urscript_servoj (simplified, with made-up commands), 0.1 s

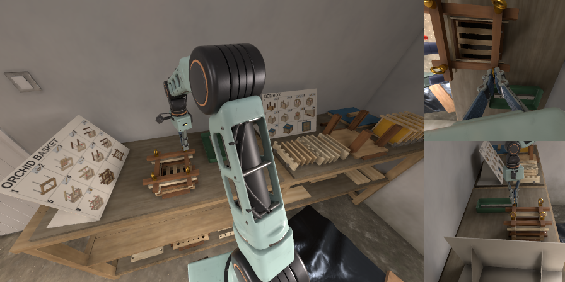R joints -14 27 1 88 -1 65 86, 539 133 165, 0 0 -100, 94 33 0, 5. Torso joints 303. Base. Camera 3 116 630, 75 -17 -64, -22 -98 0
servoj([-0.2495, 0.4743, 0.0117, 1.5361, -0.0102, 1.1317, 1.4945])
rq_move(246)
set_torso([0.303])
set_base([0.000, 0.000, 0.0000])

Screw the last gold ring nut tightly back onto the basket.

servoj([-0.3063, 0.4718, -0.0632, 1.5406, 0.0228, 1.1257, 1.9770])
rq_move(254)
set_base([0.000, 0.000, 0.0001])
